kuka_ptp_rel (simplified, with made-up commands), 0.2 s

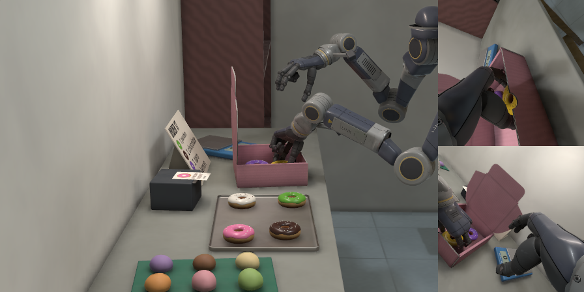R joints 73 45 -54 119 62 -71 -6, 491 -246 210, 42 18 -89, 81 36 46, 80, tips 15 -1 124, 24 94 126, 6 94 125, -10 40 66, -21 39 59. L joints -19 35 -13 78 25 -71 -55, 543 -91 22, 38 3 -92, -16 99 -4, 73, tips 15 -3 124, 24 -91 126, 6 -91 125, -10 -40 66, -22 -39 60. Torso joints 522. Base. Camera 785 1883 618, -3 -97 -26, -100 4 -2

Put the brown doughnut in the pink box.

R: GRIP(80.1)
L: PTP_REL {A1 -0.01, A2 0.87, A3 0.02, A4 0.80, A5 -0.03, A6 -1.53, A7 0.68}
L: GRIP(73.4)
